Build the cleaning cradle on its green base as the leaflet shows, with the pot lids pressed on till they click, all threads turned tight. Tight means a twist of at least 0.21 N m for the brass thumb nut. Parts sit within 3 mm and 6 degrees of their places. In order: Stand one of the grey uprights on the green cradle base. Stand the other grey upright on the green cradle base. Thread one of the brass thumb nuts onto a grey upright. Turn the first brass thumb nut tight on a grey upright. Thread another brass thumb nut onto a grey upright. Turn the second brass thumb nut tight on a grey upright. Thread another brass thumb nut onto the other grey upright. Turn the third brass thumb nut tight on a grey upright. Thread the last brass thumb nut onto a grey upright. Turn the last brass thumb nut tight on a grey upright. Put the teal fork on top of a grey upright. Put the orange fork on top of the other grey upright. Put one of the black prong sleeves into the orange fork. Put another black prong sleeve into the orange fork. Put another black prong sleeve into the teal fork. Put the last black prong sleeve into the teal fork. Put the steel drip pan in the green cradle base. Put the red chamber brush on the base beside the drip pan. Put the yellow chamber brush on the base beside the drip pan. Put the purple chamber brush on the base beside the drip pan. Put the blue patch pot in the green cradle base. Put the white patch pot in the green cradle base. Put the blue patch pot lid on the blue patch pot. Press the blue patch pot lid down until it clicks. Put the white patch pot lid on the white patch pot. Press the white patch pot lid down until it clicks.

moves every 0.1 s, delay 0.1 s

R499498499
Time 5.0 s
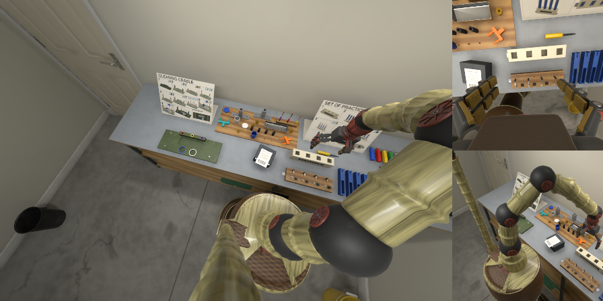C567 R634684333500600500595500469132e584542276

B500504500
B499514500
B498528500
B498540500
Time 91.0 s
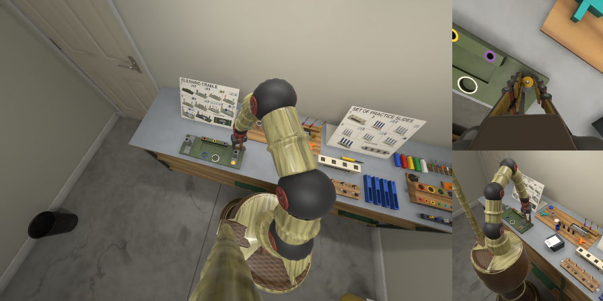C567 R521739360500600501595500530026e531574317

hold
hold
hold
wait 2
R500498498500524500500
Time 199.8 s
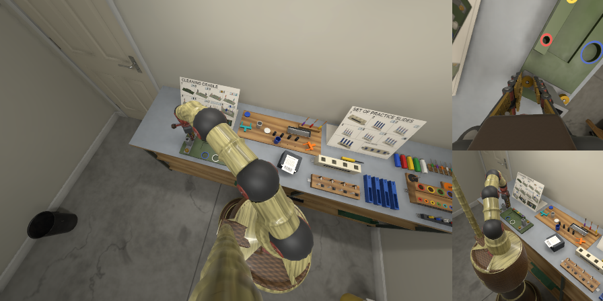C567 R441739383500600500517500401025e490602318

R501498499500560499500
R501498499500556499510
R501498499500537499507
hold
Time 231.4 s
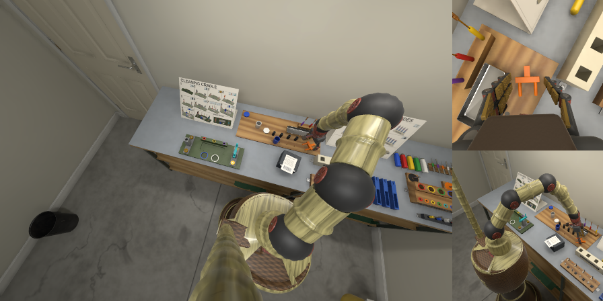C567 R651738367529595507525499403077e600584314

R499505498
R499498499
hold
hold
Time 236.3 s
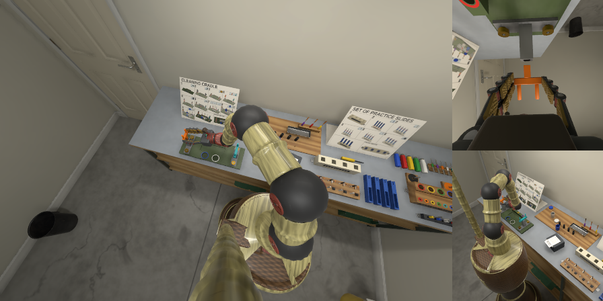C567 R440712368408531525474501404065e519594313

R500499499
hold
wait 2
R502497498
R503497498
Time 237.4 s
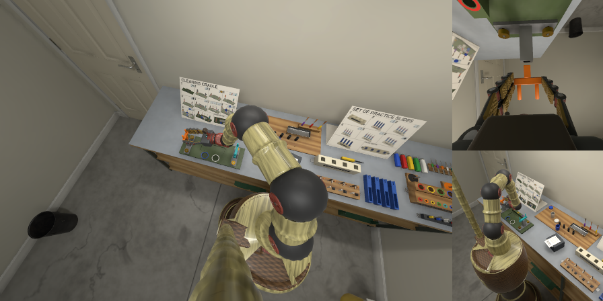C567 R440712368408531525474501404065e519594313

R500505499500500502500
R500507499
R501505499
R501502498
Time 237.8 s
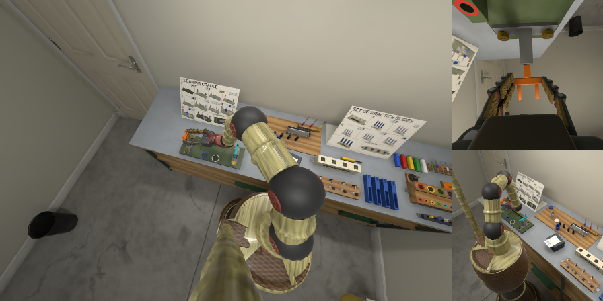C567 R440715368408530525474500404065e519597314

hold
R501498498
hold
R501499499
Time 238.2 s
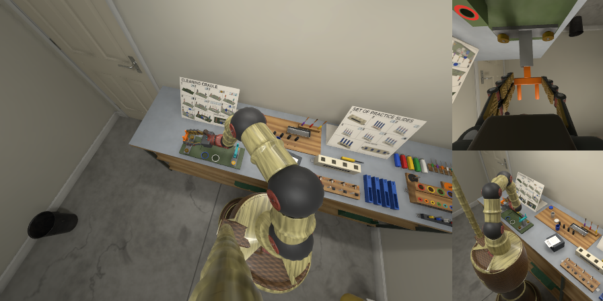C567 R440715368408530525473500404065e519598314

R501506499
R501513498
R501515498
R501512498
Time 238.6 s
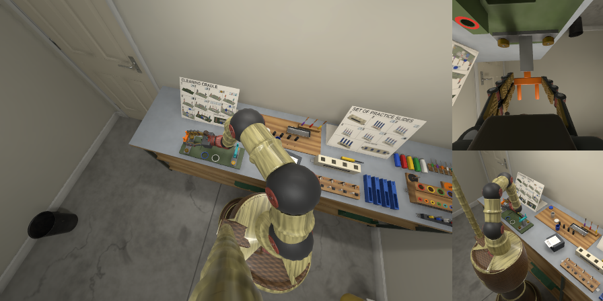C567 R440720368408529525474500404065e518602316

R501506498
hold
hold
R501498498500500500515
hold
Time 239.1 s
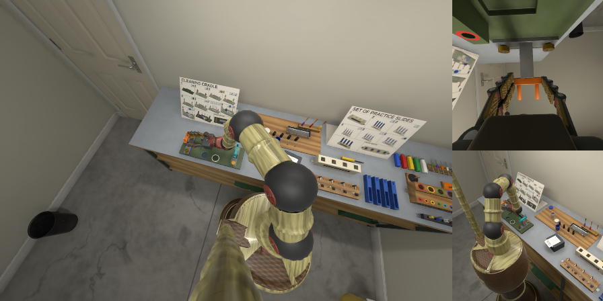C567 R440722368408529525473500404065e518603316

hold
hold
hold
hold
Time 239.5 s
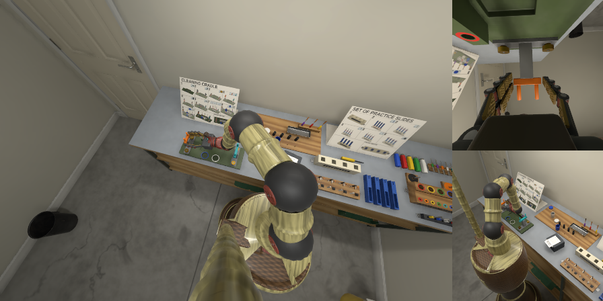C567 R440722368408529525473500404076e518604316

R510497501500500497500
R526496503498499491500
R545494506496497485460
R559493507495495481460
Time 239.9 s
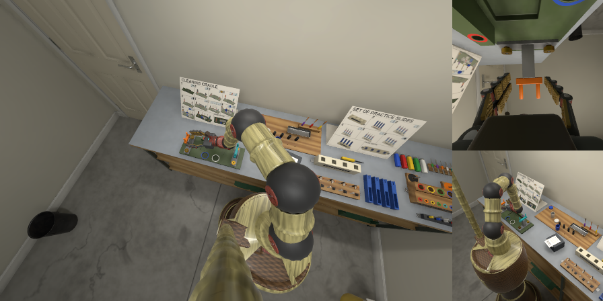C567 R445722369409534525474501404080e521600316

R567493509495493478460
R569494509496491477500
R569494510496490477460
R568493510497489478464
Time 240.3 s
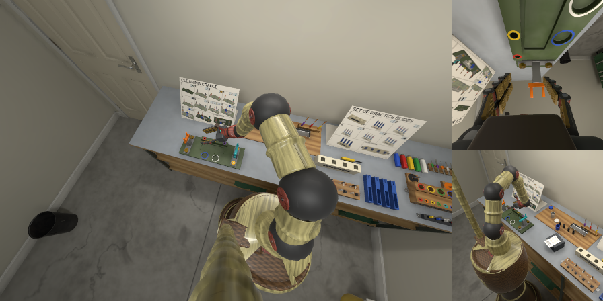C567 R469720372421560514482500402072e533585317

R569493510498488478500
R570494509499487478500
R570493509500486479500
R570493509501485480500
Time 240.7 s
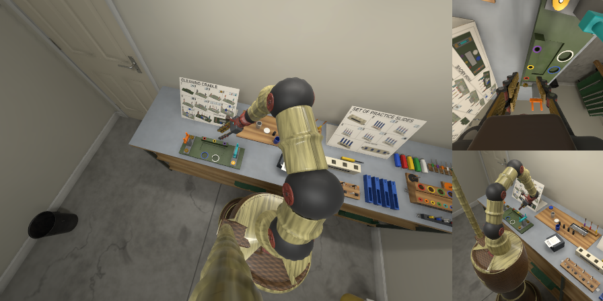C567 R497718376441581501498501400038e543574318

R570493509502484481500
R570493509502484482500
R569492510503484483500
R570492510504483484500
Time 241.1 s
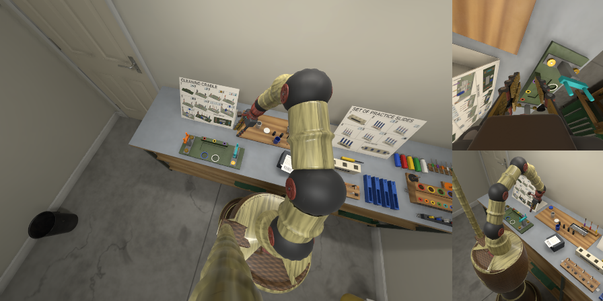C567 R529715381466594493522501402036e552569319

R570493510505482485500
R570493509505481486500
R569493510505481488500
R569494510506480489500
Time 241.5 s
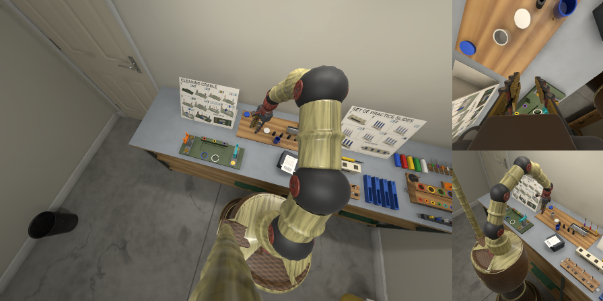C567 R556713385486599494546501411036e560567318

R568501510506480491500
R565509509505480493500
R555519507503483495500
R539528505502488496500
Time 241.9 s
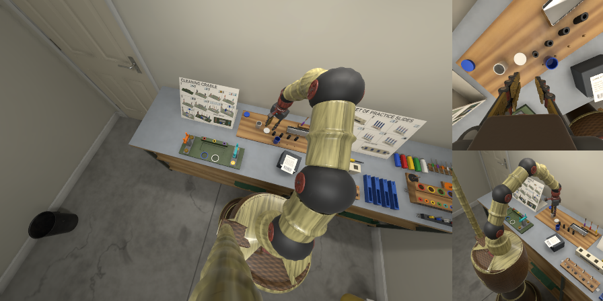C567 R583715390497600499568501426036e570571320

R522531502501493498500
R509526499
R502515499501499499500
R500506498
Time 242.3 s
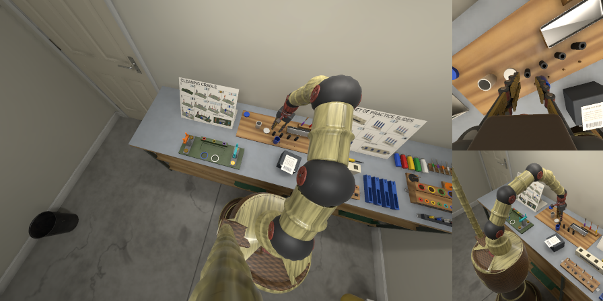C567 R590725391499600499574500432036e573578323

hold
hold
hold
hold
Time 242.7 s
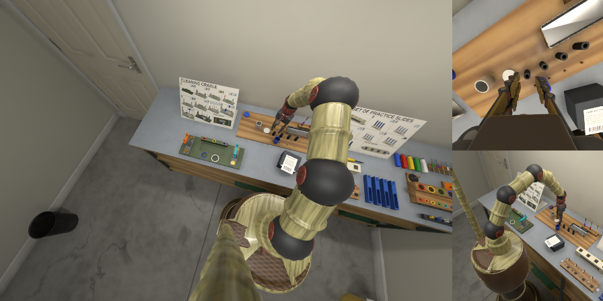C567 R591727391500600500574500433036e573579323

hold
R500499499
hold
R500498499
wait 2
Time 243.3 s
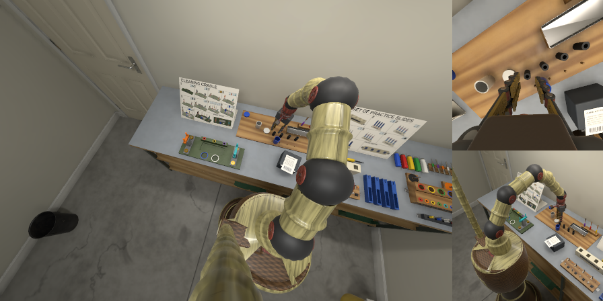C567 R591728391500600500574500433036e573579323

R500511499
R500523498500500500473
R500530497
R501526499
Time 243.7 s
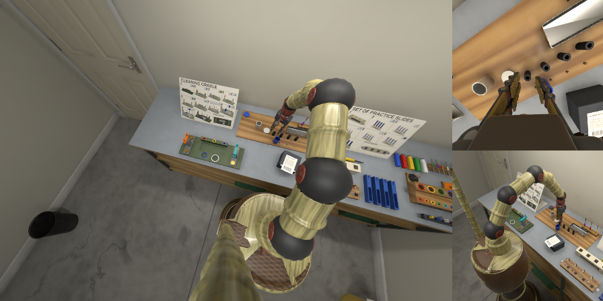C567 R590734391500600500574500433036e574585327

R501516498
R501505498
hold
R500499498
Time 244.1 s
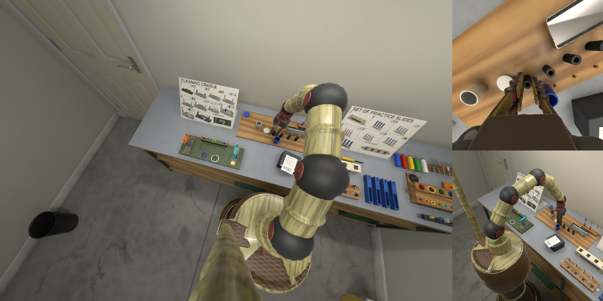C567 R591740391500600500574500433018e574588327

R500499499
hold
R500495499
R500480498
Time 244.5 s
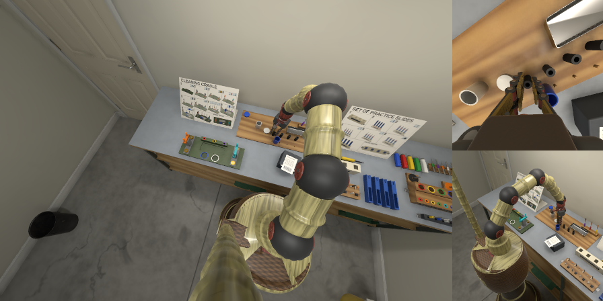C567 R590740391500600500574500433018e574588328

R497462498
R485451498500499500500
R470452495500497500500
R454459493500496500500
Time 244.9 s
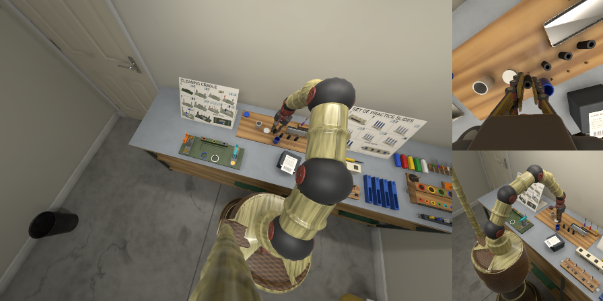C567 R588728390500600500574500433018e571579323

R443467493499495501500
R437476492499494501500
R435481493499494501500
R434484491500494501500
